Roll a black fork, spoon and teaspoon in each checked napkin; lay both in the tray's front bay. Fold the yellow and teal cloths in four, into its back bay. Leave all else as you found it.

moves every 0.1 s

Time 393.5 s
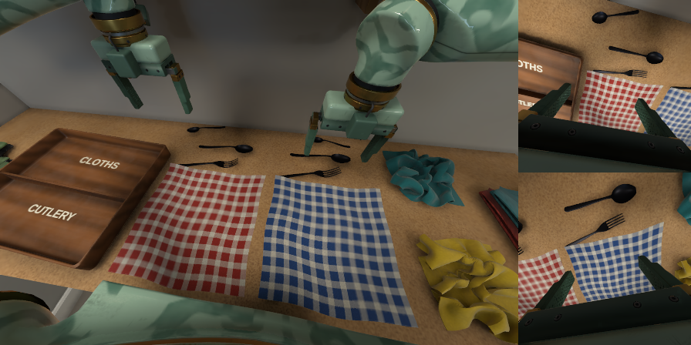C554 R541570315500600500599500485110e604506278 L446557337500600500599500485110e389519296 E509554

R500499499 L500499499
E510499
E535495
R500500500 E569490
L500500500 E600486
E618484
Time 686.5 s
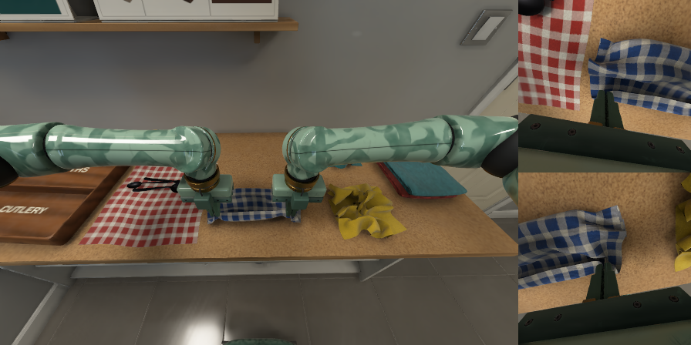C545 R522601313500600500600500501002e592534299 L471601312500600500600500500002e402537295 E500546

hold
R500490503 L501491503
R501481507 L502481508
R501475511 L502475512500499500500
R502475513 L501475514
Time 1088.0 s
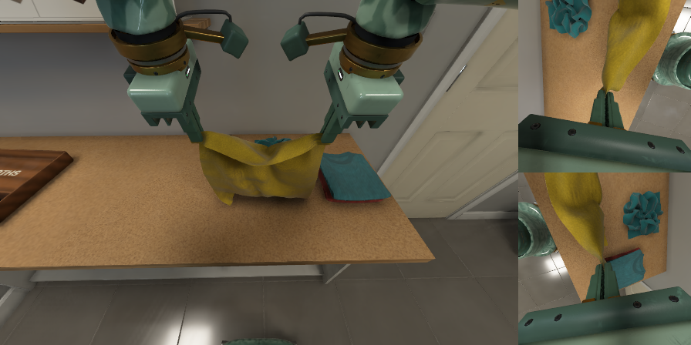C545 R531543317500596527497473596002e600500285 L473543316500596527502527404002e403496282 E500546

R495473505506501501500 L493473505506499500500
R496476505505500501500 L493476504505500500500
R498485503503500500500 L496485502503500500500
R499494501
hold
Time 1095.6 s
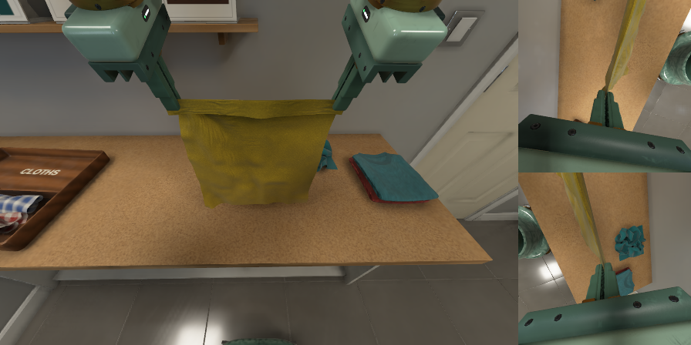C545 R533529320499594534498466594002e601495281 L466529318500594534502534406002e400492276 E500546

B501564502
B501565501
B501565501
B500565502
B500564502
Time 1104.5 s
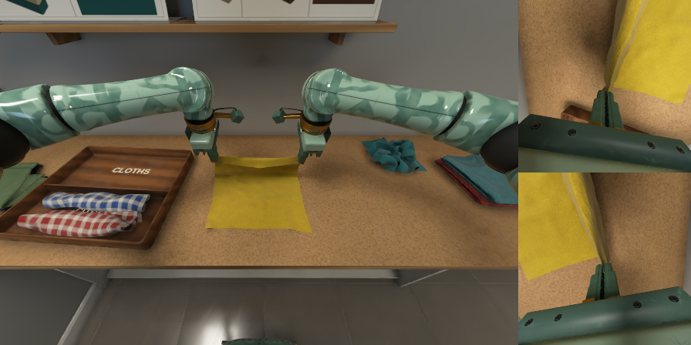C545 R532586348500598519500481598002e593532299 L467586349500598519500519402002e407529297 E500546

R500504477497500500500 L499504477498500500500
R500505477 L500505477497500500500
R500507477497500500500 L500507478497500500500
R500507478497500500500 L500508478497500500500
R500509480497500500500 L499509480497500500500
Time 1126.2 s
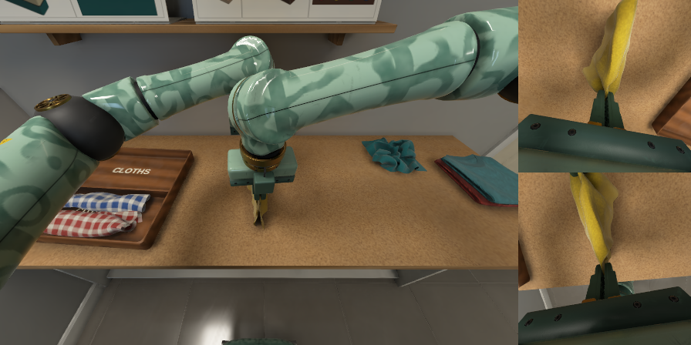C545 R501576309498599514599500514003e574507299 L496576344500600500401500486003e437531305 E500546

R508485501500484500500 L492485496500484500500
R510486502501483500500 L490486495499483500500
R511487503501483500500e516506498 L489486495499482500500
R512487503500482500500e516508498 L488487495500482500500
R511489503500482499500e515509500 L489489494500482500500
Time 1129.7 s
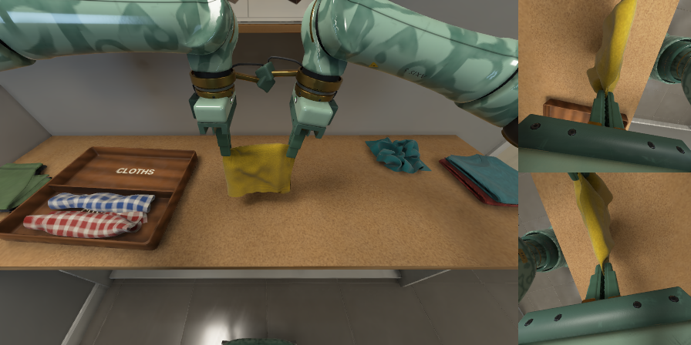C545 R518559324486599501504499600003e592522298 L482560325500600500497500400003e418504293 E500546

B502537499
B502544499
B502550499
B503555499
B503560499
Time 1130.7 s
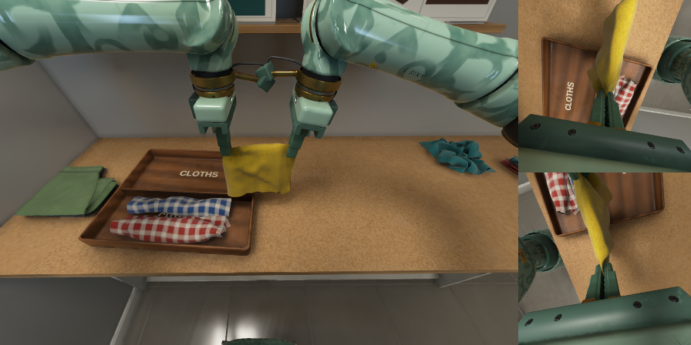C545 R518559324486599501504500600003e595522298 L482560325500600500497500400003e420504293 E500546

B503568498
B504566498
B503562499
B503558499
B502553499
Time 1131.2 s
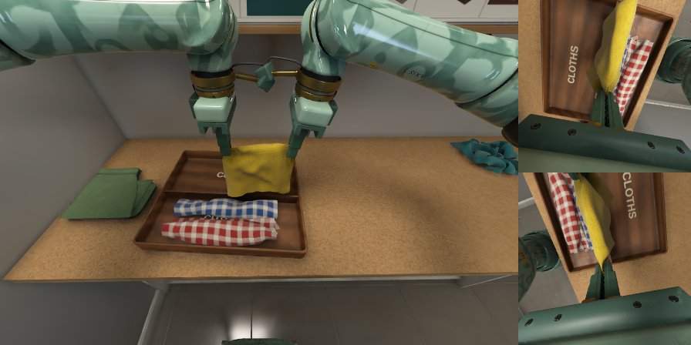C545 R518559324486599501504499600003e594522298 L482559325500600500497500400003e420504293 E500546

B502546499
B502539499
B502532499
B501524500
B501515500
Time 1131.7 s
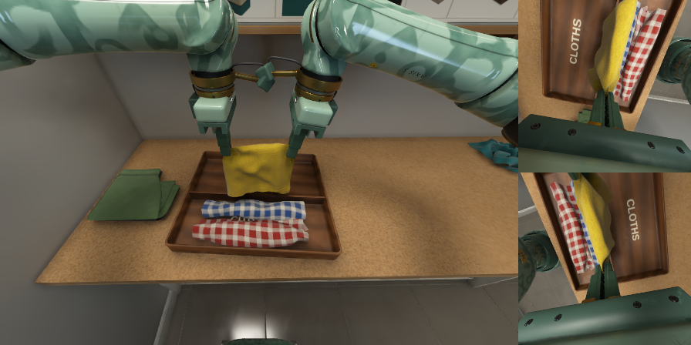C545 R518559324487599501504500600003e592522298 L482560325500600500497500400003e418504293 E500546

hold
hold
hold
hold
hold
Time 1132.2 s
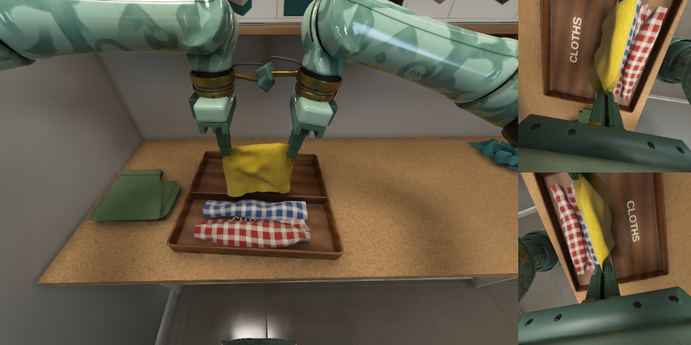C545 R518559324486599501504499600003e591522298 L482559325500600500497500400003e417504294 E500546

hold
hold
hold
hold
R494500496 L494500495
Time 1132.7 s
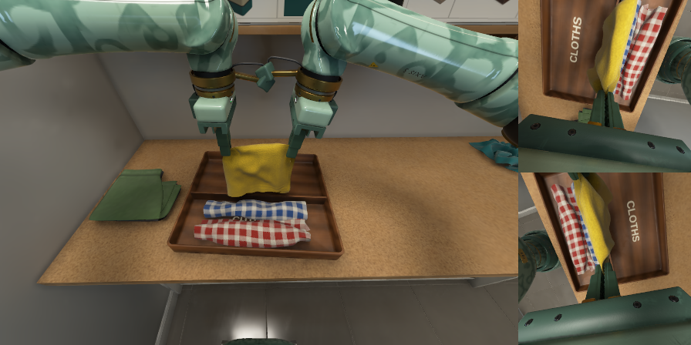C545 R518559324486599501504499600003e591522298 L482560325500600500497500400003e417504293 E500546

R488500492 L488500492
R483501489 L483501490
R482502489 L483502489
R483503490 L483503489
R483503490499499501500 L483503490
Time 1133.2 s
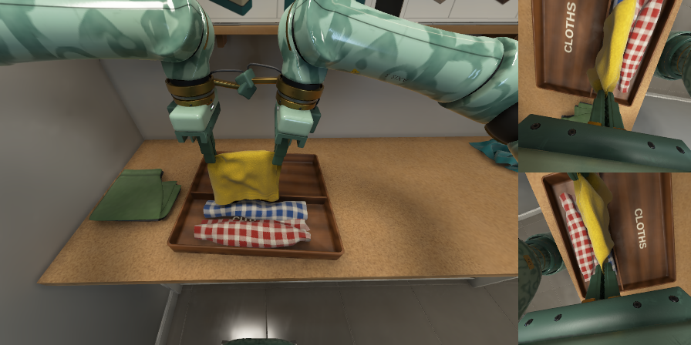C545 R509561319486599501504499600003e586521300 L474561320500600500497500400003e408504290 E500546

R482504490 L482504490
R481505491 L481505491
R480507491 L480507491
R479509490 L479508490
R479511491 L479511491
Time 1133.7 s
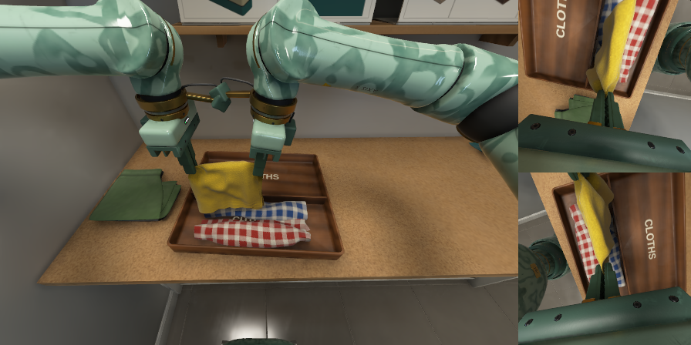C545 R499565315486599500503500600003e578522302 L463564315500600500497500400003e398507285 E500546

R481513493 L481513493
R486515500 L486515500
R491516507 L491516507
R496516515 L496516515
R499515521 L498516521
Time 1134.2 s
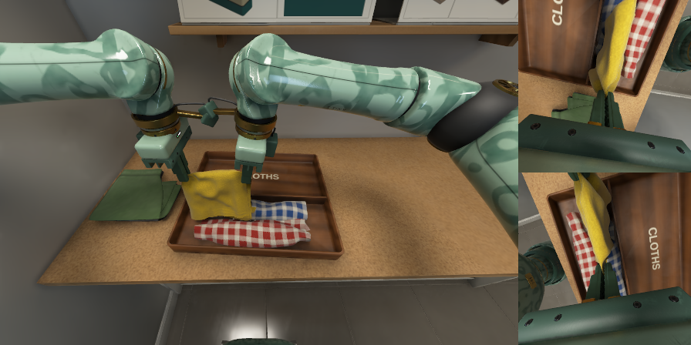C545 R493573318486599500503501600003e572527304 L458573319500600500497500400003e393513285 E500546

R500514523 L500514523
R500512523 L500512523
R500512523 L500511523
R500512523e492515502 L500512523
R500512523 L500512523
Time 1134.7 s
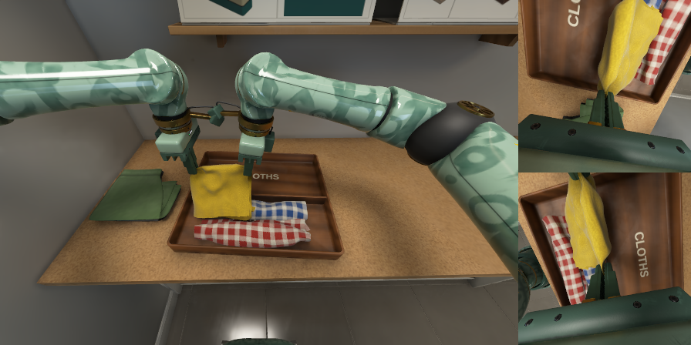C545 R493580330486599500503501600003e569534305 L458580331500600500497500400003e398519290 E500546

R500512523 L500512523
R500512522 L500512522
R500514521 L500513521
R500514521 L500514520
R500514520 L500514520
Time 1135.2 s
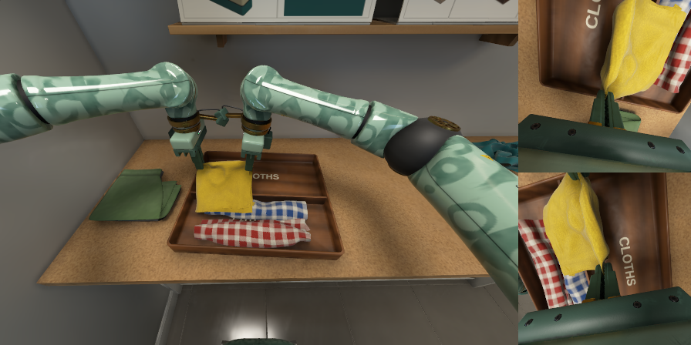C545 R493587342486599500503501600003e564540306 L458587342500600499497499400003e403525294 E500546

R500513519 L500513519
R499514518 L500514518
R500514517 L500514517
R500514516 L500514516
R500514516 L500513515
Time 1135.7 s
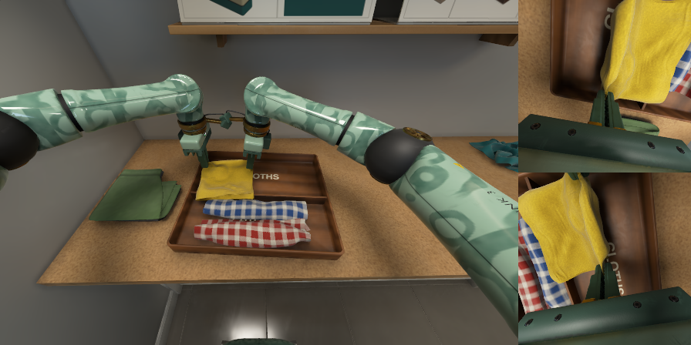C545 R493595351486599499503501600003e557544305 L457595352500600500497500400003e409531298 E500546

R499513515 L500513514
R500513514 L499513514
R500513513 L500512514
R500512512 L500512512
R500510511 L500510511
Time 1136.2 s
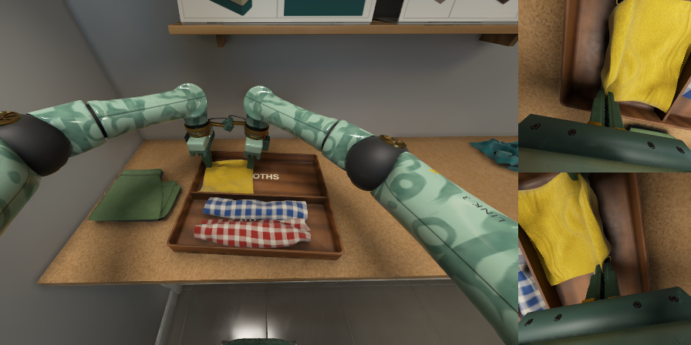C545 R493602358486599500503501600003e549547304 L457602359500600499497499400003e415536301 E500546

R500506507 L500506506
R500502502501500500500 L501502502
hold
hold
hold
hold
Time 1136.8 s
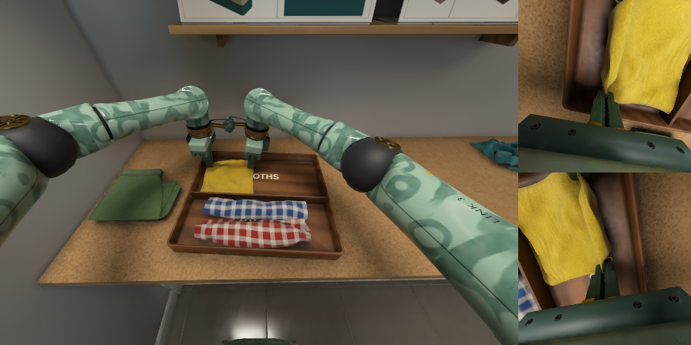C545 R493603359486599500503500600003e547548304 L457603360500600500497500400003e416538301 E500546

R500495497 L500495497
R499491495 L500491495
R499488493 L499488493
R499487492 L500487492
R500486491 L500486491e493489497
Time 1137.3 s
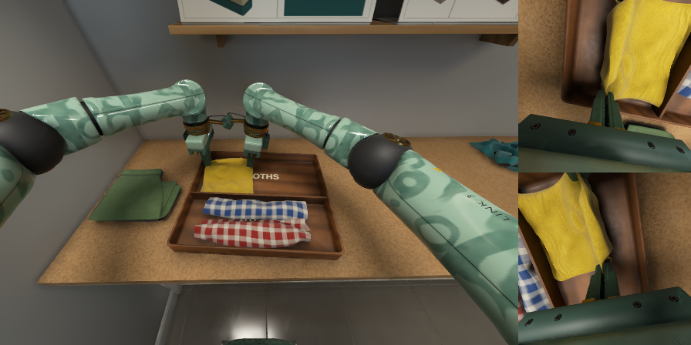C545 R492598357486599501503500600003e551546304 L457598357500600500497500400003e414535300 E500546

R500486491 L500486491e494487497
R500486490 L500485491
R500486490 L500486491
R500487490 L500487490
R500488491 L500488491
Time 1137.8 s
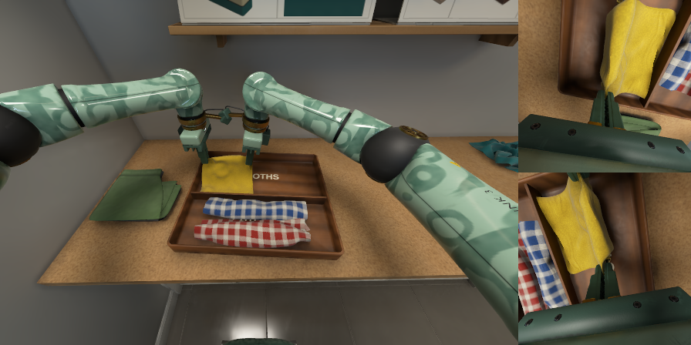C545 R492592352486599501503500600003e555544305 L457591353500600500497500400003e410529298 E500546

R501489492 L500489491
R500490492 L500491492
R500494495 L500494495
R500497498
hold
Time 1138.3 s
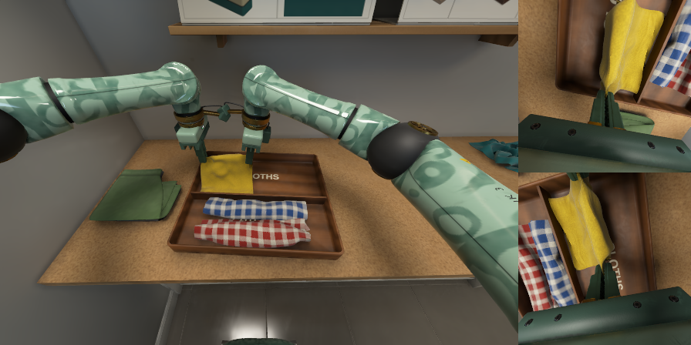C545 R492588350486599500503500600003e557542306 L457588351500600500497500400003e408527297 E500546

hold
hold
R500493497 L501493497
R501487495 L501487495
R501484492500501500500 L500483493
R500484491 L500483491
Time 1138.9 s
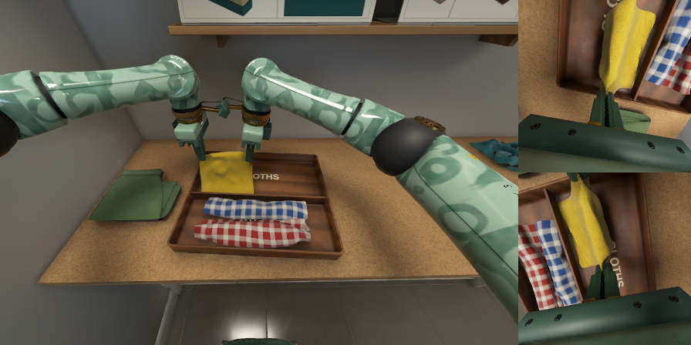C545 R493584348486599501504500600003e559540306 L457584349500600500497500400003e407525297 E500546

R500484491 L500484491
R501483491 L501484490
R501483489 L500483489
R500482488 L500481488
R500481486 L500481487
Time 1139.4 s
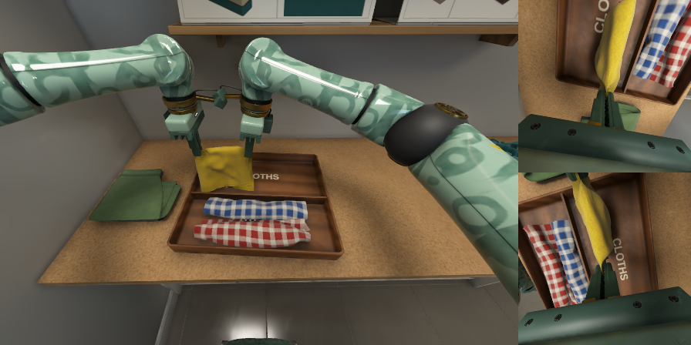C545 R493576343486599501504500600003e562534306 L457576344500600500497500400003e405519294 E500546

R500480486 L500481486
R500482484 L500482484
R500484483 L501484483
R500489481 L500488482
R500492480 L500493480
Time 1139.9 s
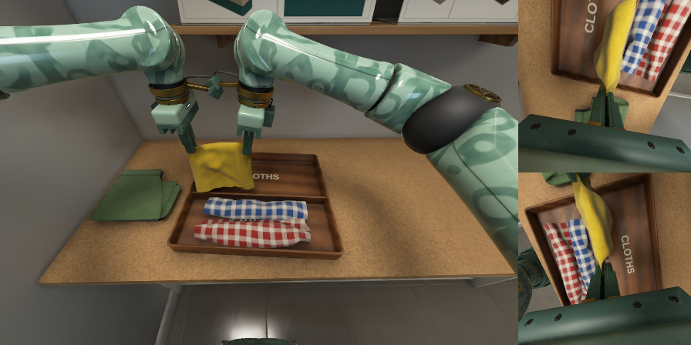C545 R493567335486599501504499600003e565528305 L458567336500600500497500400003e401513290 E500546

R500495477 L500495477
R500496475 L500496475
R501497474 L500497475
R501498474 L500499474
R500502473 L501502473
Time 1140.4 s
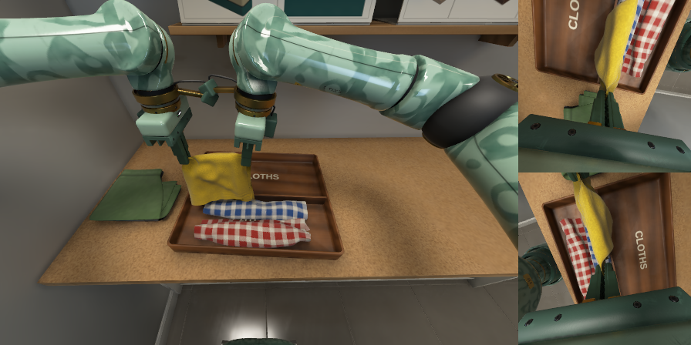C545 R493566323486599501504499600003e570525304 L458566324500600501497501400003e396511286 E500546

R500506474 L501505474
R500511480 L500511481
R500516489 L500516489
R500520498 L500520497
R500521504 L500521504
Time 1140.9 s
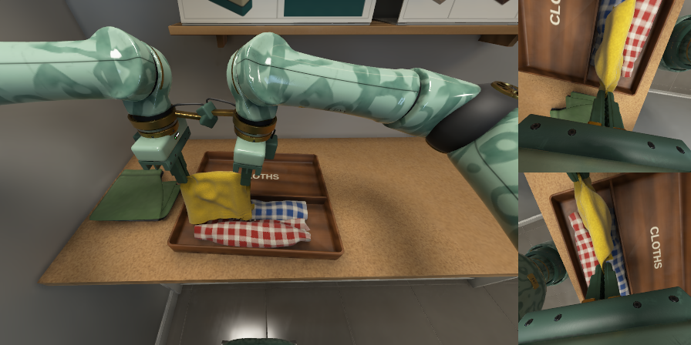C545 R493573315486599501504500600003e572528305 L458572316500600500497500400003e393514284 E500546

R500519511 L500519511
R500516516 L500516516
R500514519 L500514519
R500512519 L500512519
R500511519 L500511519
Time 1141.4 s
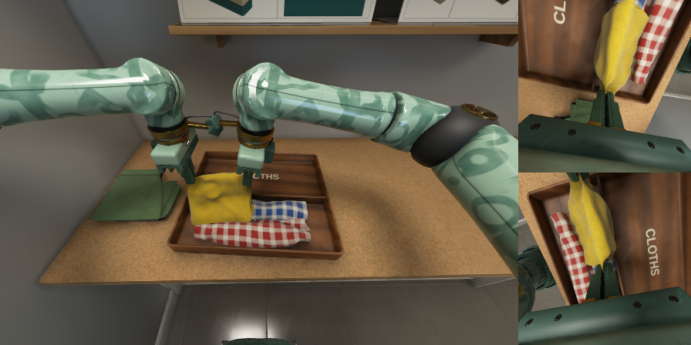C545 R493581323486599500504500600003e571535305 L458581324500600500497500400003e395520288 E500546

R500510518 L500510518
R500510518 L500509518
R500509518 L499508518
R500508517 L500508517
R500508516 L500508516
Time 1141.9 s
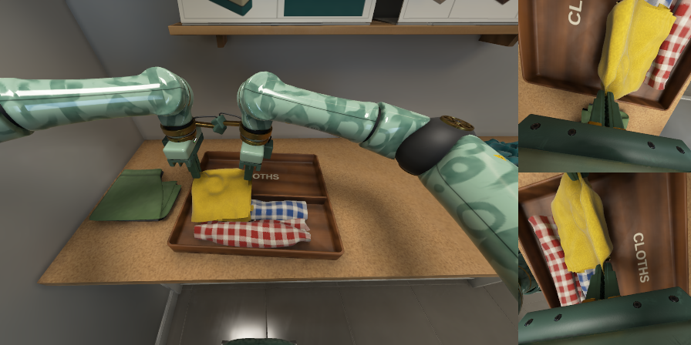C545 R493587332486599500504500600003e568540305 L458586333500600500497500400003e399524292 E500546

R500507516 L500508515
R500507515 L500507515
R500507514 L500506514
R500506513 L500505513
R500503508 L500503508
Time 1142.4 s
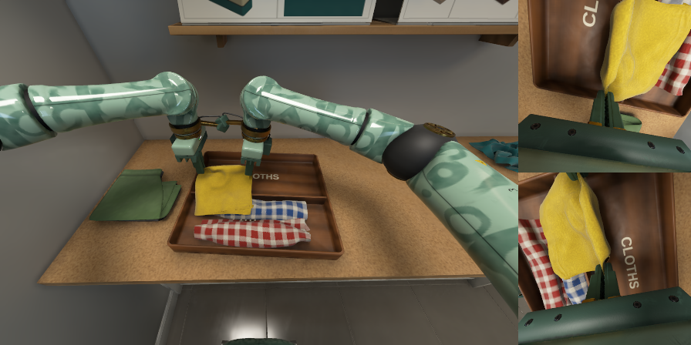C545 R493591340486599500504500600003e564543306 L458590341500600500497500400003e403527294 E500546

hold
hold
hold
L500500499
hold
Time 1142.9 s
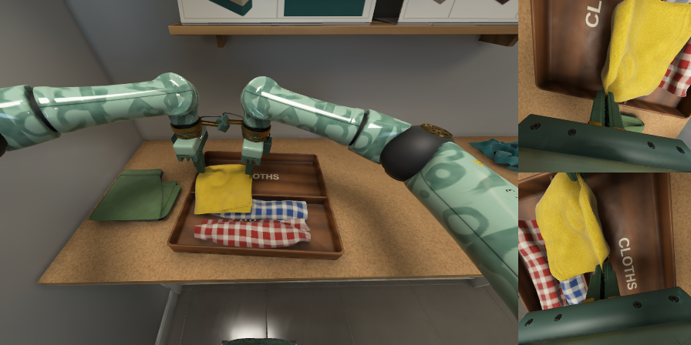C545 R493591341486599501504500600003e564543306 L457591342500600500497500400003e403528295 E500546

R500500500 L500500500
R500501503 L500501503
R500503506 L500503506
R500505509 L500505509
R500506510 L501505510e507501504
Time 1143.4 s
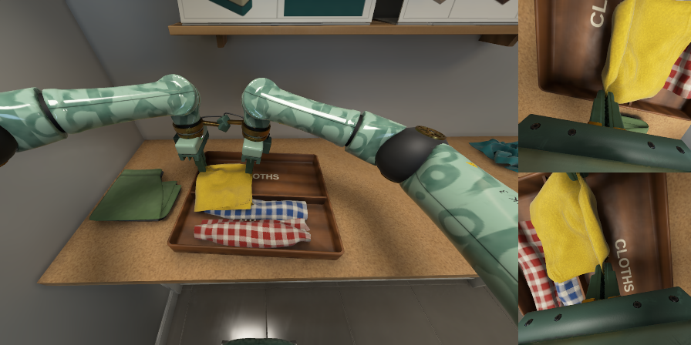C545 R493592344486599500504500600003e562544306 L457592345500600500497500400003e404529296 E500546

R500505511 L501506510
R500505511 L500506510
R500506511501499500500 L500507511
R500507511 L500507511
R500508512 L500507512
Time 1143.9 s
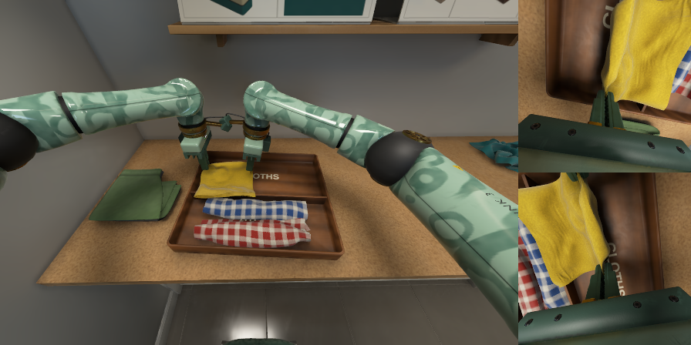C545 R493596350486599501503500600003e558546305 L457596351500600500497500400003e408531298 E500546

R500508512 L500507512
R501508512 L500508511
R500508511 L500508511
R500508511 L500508510
R500508510 L500508510
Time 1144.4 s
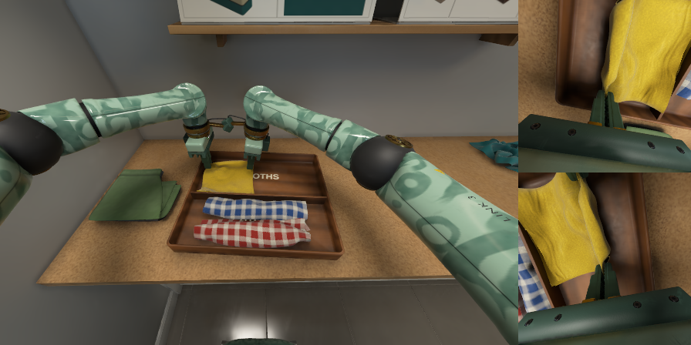C545 R493600356486599500503500600003e552547305 L457600356500600500497500400003e413535300 E500546

R500507509 L500507510
R500507508 L500507509
R500507509 L500506508
R500506507 L501505507
R500503504 L500503504
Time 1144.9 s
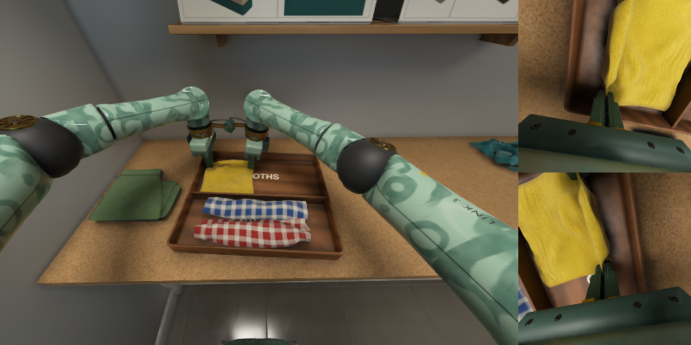C545 R493604360486599500503500600003e546548303 L457604361500600500497500400003e418538301 E500546

hold
hold
hold
R500501501501500500500 L500501501501500500500
R500502503502500500500 L500503503502500500500
R499503503502500500500 L500503503503500500500
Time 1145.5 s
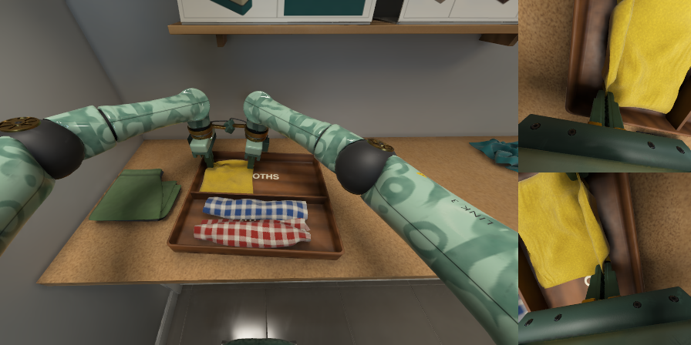C545 R492605362486599502503498600003e545548303 L457605362500600501497501400003e418539302 E500546

R499502503502500500500 L500503503503500500500
L500501502502500500500
hold
L500500500
hold
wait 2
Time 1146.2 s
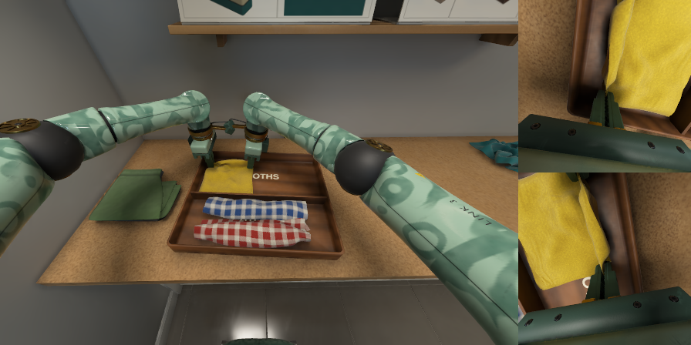C545 R492606362486599504503497600003e544549303 L457606363500600504496504400003e417539301 E500546

R500500500500500500511 L500500500500500500511
hold
hold
R500499499 L500499499
hold
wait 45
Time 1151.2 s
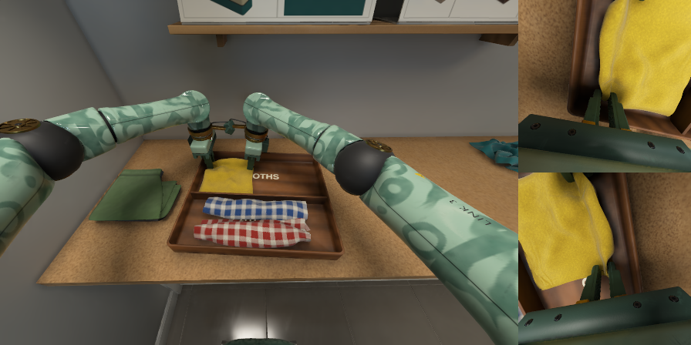C545 R492606362486599503503497600014e544549303 L457606363500600504496504400014e417539301 E500546

hold
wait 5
R500499505504500500500 L500498505503500500500
R501497510507500500500 L500496511506500500500
R501493511509500500500 L500493512508500500500
R500489510509500500504 L501489510509500500504
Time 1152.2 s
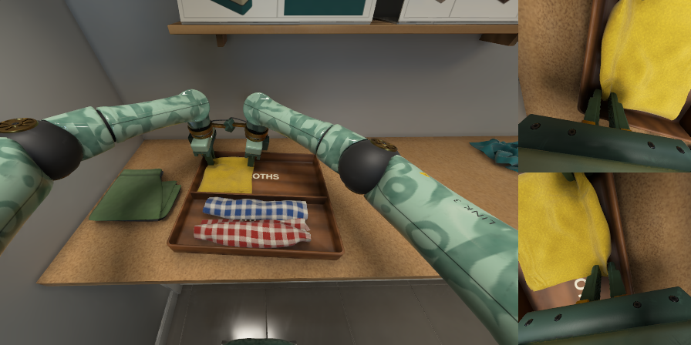C545 R493605366486598511503489599014e547549303 L457605367500599510496510401014e417539301 E500546

R500485506506500500500 L500484506507500500500
R500483502503500500507 L500482502503500500507
R500482500 L500482500501500500500
R500482499500500500506 L501483499500500500506
R500483495499500500500 L500484495499500500500
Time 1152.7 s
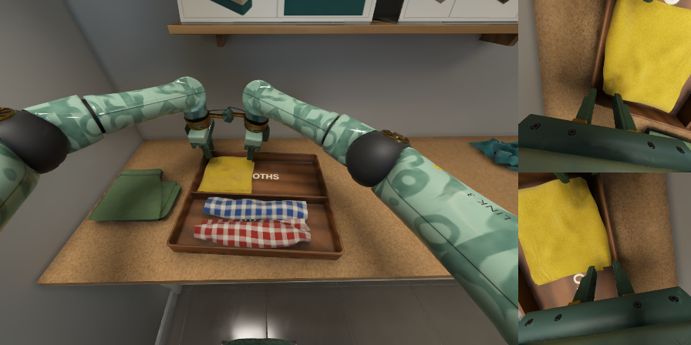C545 R492595367486598517503483599029e549545304 L457595368500599517496516401029e415535301 E500546

R501485490498500500505 L501485490498500500505
R502487485497500500500 L501486485497500500500e494487497
R503487481497500500506 L502488482497500500506
R502488479497500500500 L502488480497500500500
R502489480497500500500 L502490480497500500500
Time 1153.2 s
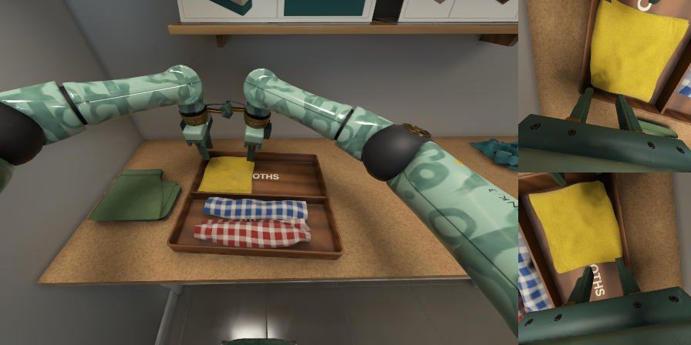C545 R493590360486598513503487599040e556543305 L458590361500599513496513401040e411529299 E500546

R502491481496500500500 L502490481497500500500
R502491482496500500500 L502491482496500500500
R502492483497500500500 L501492484
R501492484497500500503 L502493484497500500503
R501493484497500500500 L502494484497500500500
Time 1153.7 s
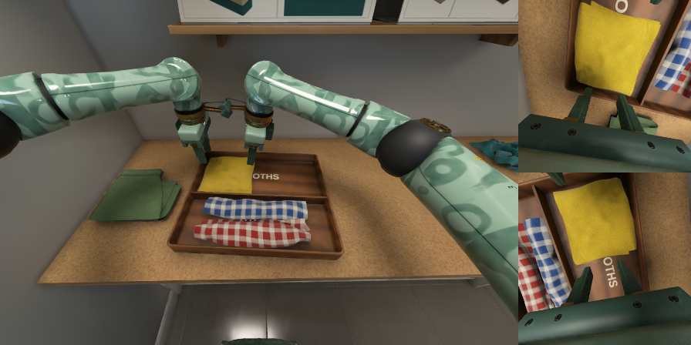C545 R494585351486599508504492600043e561541306 L459585352500600508497508400043e408526297 E500546

R502494484497500500500 L502494484497500500500
R502495485 L501495485497500500500
R502496487498500500500 L501496487
R501497492 L501497492
hold
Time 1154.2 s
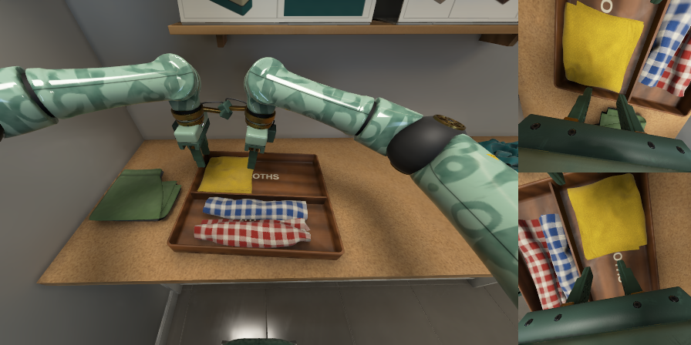C545 R495583345486599505504496600043e565539306 L460583346500600504496504400043e406523295 E500546

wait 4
R499499499
hold
hold
hold
B500499500
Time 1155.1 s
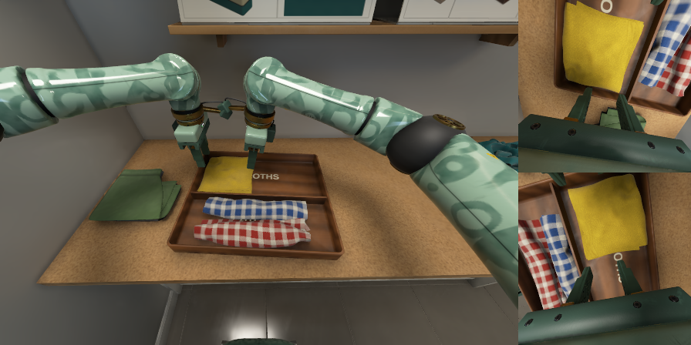C545 R495583345486599504504496600043e564539306 L460583346500600504496504400043e406523295 E500546

B500496500
B500491500
B500485500
L501499499 B501480500
B501475500
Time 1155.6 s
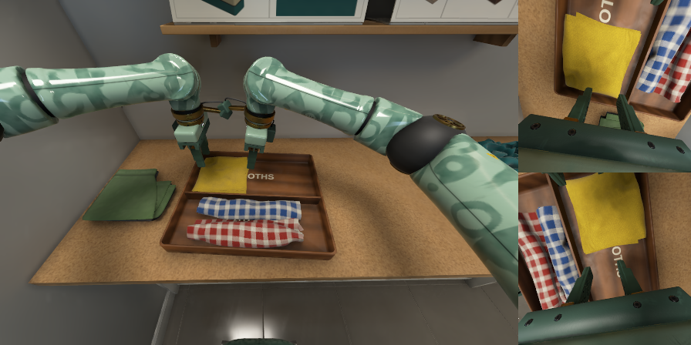C545 R495583345486599504504496600043e565539306 L460583346500600504496504400043e406523296 E500546

B501471500
B500466500
B500462500
B501457501
B501453500
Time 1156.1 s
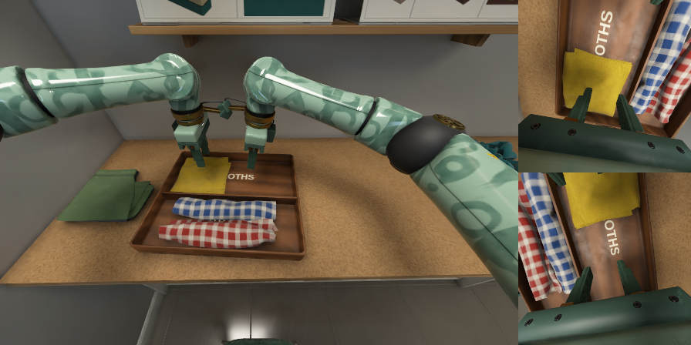C545 R495583345486599504504496600043e565539306 L460583346500600504496504400043e406523296 E500546

B501449500
B501445500
B501442501
B501438500
B501436500
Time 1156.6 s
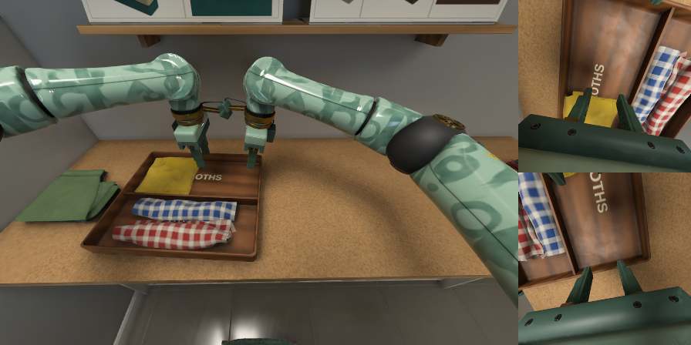C545 R495583345486599504504496600043e565539306 L460583346500600504496504400043e406523295 E500546

B502433500
B502430500
B502428500
B501426500
B501425500
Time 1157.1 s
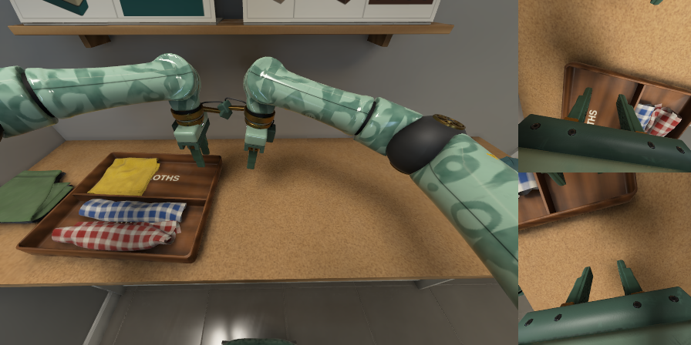C545 R495583345486599504504496600043e564539306 L460583346500600504496504400043e406523295 E500546

B501424501
B502423501
B502422500
B502422500
B501422500
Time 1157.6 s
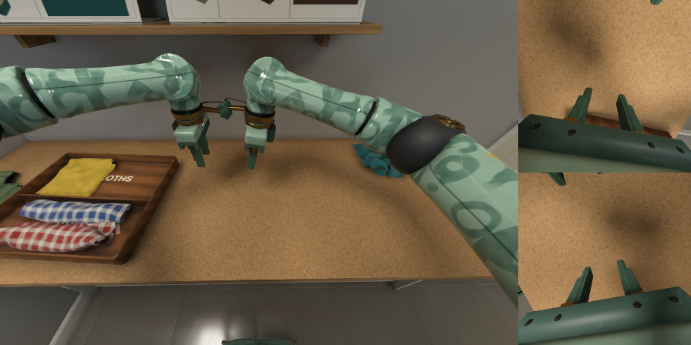C545 R495583345486599504504496600043e564539306 L460583346500600504496504400043e405523295 E500546

B501423500
B501424500
B502425500
B502426500
B501428500
